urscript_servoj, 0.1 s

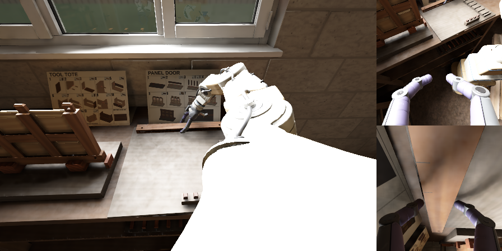R joints 63 77 -103 44 -28 46 -37, 354 -668 32, 47 25 -85, -47 88 0, 58, tips 0 -38 146, 0 37 147. L joints 91 50 -61 101 -84 27 150, 397 188 306, 3 -64 -77, -100 0 -4, 26, tips 0 21 146, 0 -21 147. Torso joints 540. Base. Head -66 40. Camera 53 -80 599, 31 -70 -65, -91 -41 0
servoj([1.0930, 1.3361, -1.7947, 0.7606, -0.4852, 0.8056, -0.6417]) # right
rq_move(137) # right
set_thumb([0.000, -0.038, 0.146]) # right
set_index([0.000, 0.037, 0.147]) # right
servoj([1.5845, 0.8723, -1.0574, 1.7677, -1.4644, 0.4744, 2.6112]) # left
rq_move(203) # left
set_thumb([0.000, 0.021, 0.146]) # left
set_index([0.000, -0.021, 0.147]) # left
set_torso([0.540])
set_base([0.000, 0.000, 0.0000])
set_head([-1.1479, 0.7014])

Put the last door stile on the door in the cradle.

servoj([1.0774, 1.3364, -1.7850, 0.7664, -0.4723, 0.7981, -0.6336]) # right
rq_move(136) # right
rq_move(202) # left
set_thumb([0.000, 0.022, 0.146]) # left
set_index([0.000, -0.022, 0.147]) # left
set_base([0.000, 0.000, 0.0004])
